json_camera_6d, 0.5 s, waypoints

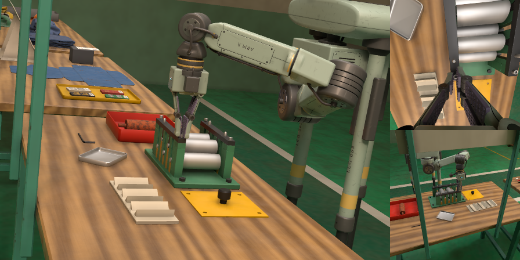R -32 -2 1566, -13 97 22, 97 8 25, 5. Base. Camera 474, 13 -97 -22
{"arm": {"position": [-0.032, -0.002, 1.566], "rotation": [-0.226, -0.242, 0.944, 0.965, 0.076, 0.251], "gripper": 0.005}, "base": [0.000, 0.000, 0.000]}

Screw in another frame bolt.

{"arm": {"position": [-0.031, -0.001, 1.568], "rotation": [0.813, -0.025, 0.582, 0.568, 0.249, -0.784], "gripper": 0.007}, "base": [0.000, 0.000, 0.000]}
